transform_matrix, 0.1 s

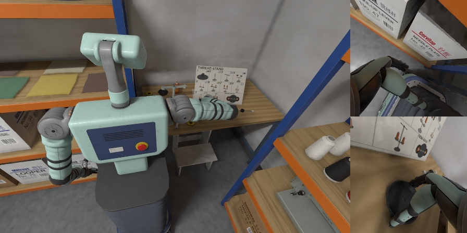R 389 -618 774, 1 -2 -100, 29 -96 3, 81, tips 13 -11 103, 18 86 105, 4 85 105. L 195 261 505, 6 -90 -43, -42 -42 81, 81, tips 13 10 103, 18 -89 104, 3 -89 105. Base. Camera -459 -76 1657, 68 -19 -70, -21 -98 6
right matrix: 0.957 0.290 0.015 0.389 0.291 -0.957 -0.024 -0.618 0.007 0.027 -1.000 0.774; gripper: 0.081; thumb: 0.013 -0.011 0.103; index: 0.018 0.086 0.105; middle: 0.004 0.085 0.105
left matrix: 0.906 -0.418 0.065 0.195 -0.128 -0.417 -0.900 0.261 0.403 0.807 -0.432 0.505; gripper: 0.081; thumb: 0.013 0.010 0.103; index: 0.018 -0.089 0.104; middle: 0.003 -0.089 0.105
base: 0.000 0.000 0.000

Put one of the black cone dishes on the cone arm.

right matrix: 0.954 0.299 0.015 0.392 0.299 -0.954 -0.025 -0.616 0.007 0.028 -1.000 0.798; gripper: 0.069; thumb: 0.013 0.002 0.106; index: 0.018 0.077 0.107; middle: 0.004 0.081 0.105
left matrix: 0.906 -0.417 0.065 0.195 -0.128 -0.417 -0.900 0.261 0.402 0.807 -0.432 0.505
